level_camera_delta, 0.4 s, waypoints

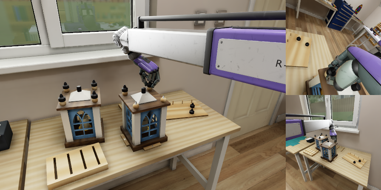R 36 323 765, 2 100 6, 94 0 -33, 17, tips 15 30 122, 24 61 123, 7 63 123, -8 28 64, -17 31 57. Base. Camera 550, 0 44 90, 100 -1 0

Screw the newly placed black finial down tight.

R499499499499500500501t500499500i500501500m500501500r500500501l500500501 B500500500
